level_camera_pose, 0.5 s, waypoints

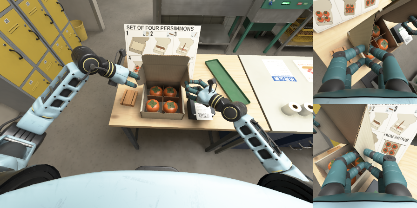R 151 468 380, -59 28 76, 79 4 61, 0, tips 19 -9 131, 19 4 128, -19 3 130, -19 -6 130. L -94 435 378, 52 80 32, 77 -27 -58, 0, tips 18 6 130, 19 -6 128, -19 -5 130, -19 5 130. Base. Camera 636, 0 86 51, 100 0 0
R538617345441528576579504561000t500500500i500500500m500500500r500500500 L476609344552580532577473442000t500500500i500500500m500500500r500500500 B500500500

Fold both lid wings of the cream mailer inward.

R532620343463517591593513536000t499524487i499473483m500470477r500531478 L483610340548581534588458478000t501478486i499528481m500530477r500470477
